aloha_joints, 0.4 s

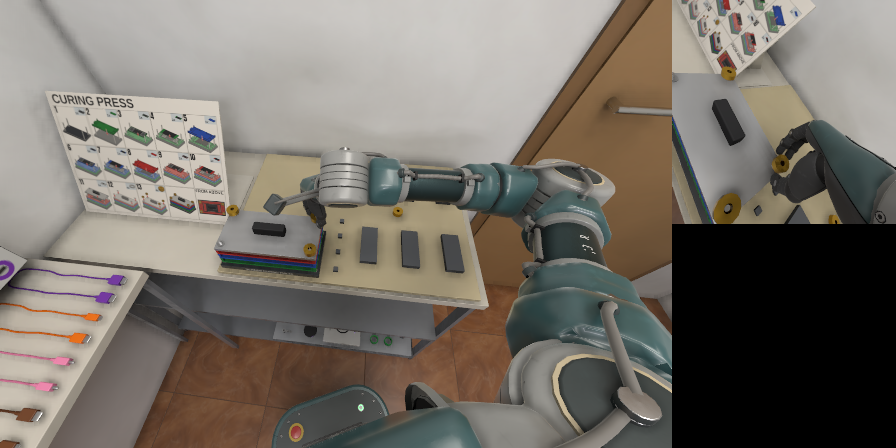R joints 68 51 -75 128 43 -83 69, 481 -89 111, 0 0 -100, 99 11 0, 28, tips 15 26 124, 24 69 126, 6 69 125, -10 40 59, -22 40 54. Torso joints 606. Base. Head -17 53. Camera 123 -25 569, 57 -17 -80, -29 -96 0
[1.192, 0.882, -1.316, 2.236, 0.756, -1.448, 1.206, 0.29, 0.015, 0.026, 0.124, 0.024, 0.069, 0.126, 0.006, 0.069, 0.125, -0.010, 0.040, 0.059, -0.022, 0.040, 0.054, 0.606, 0.000, 0.000, 0.000, -0.299, 0.931]

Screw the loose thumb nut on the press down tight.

[1.264, 1.017, -1.365, 2.083, 1.282, -0.962, 0.204, 0.31, 0.015, 0.025, 0.124, 0.024, 0.069, 0.126, 0.006, 0.069, 0.125, -0.010, 0.041, 0.065, -0.022, 0.039, 0.058, 0.607, 0.000, 0.000, 0.000, -0.297, 0.931]
